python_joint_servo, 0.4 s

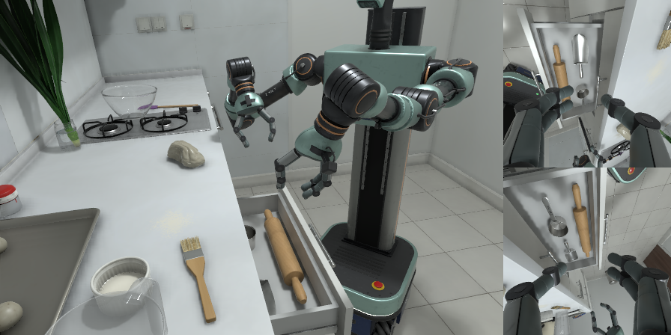R joints 26 50 132 -95 102 102, 437 -230 313, 30 47 -83, -65 74 18, 60, tips 0 -39 146, 12 38 147, -12 38 146. L joints 83 -9 32 -154 106 -33, 696 38 348, 4 -44 -90, 62 -69 37, 40, tips 0 29 146, 12 -28 147, -12 -28 146. Torso joints 514. Camera 1264 346 707, -73 -53 -44, -57 82 -5
right.servo_j([0.457, 0.872, 2.303, -1.665, 1.777, 1.772])
right.gripper.move(0.060)
right.move_thumb(0.000, -0.039, 0.146)
right.move_index(0.012, 0.038, 0.147)
right.move_middle(-0.012, 0.038, 0.146)
left.servo_j([1.454, -0.157, 0.554, -2.693, 1.858, -0.570])
left.gripper.move(0.040)
left.move_thumb(0.000, 0.029, 0.146)
left.move_index(0.012, -0.028, 0.147)
left.move_middle(-0.012, -0.028, 0.146)
torso.move(0.514)

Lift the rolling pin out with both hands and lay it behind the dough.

right.servo_j([0.462, 0.864, 2.299, -1.668, 1.785, 1.771])
right.move_thumb(0.000, -0.038, 0.145)
right.move_middle(-0.012, 0.038, 0.147)
left.servo_j([1.454, -0.157, 0.556, -2.693, 1.860, -0.569])
left.move_middle(-0.012, -0.029, 0.147)
torso.move(0.499)
